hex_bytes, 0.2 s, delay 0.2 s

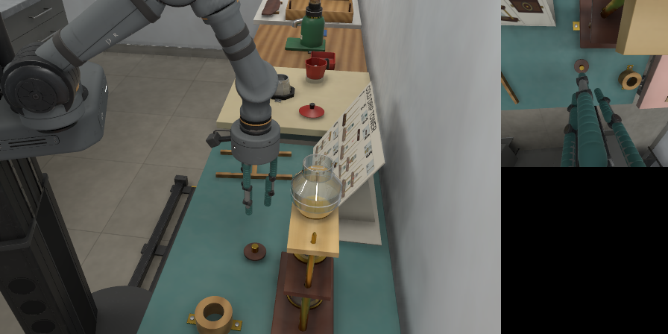R 8 642 720, -1 100 0, 56 0 -83, 44. Base. Camera 1564, 0 60 80, 100 0 0

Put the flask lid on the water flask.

8007F69E07FD8007F1A89800800800
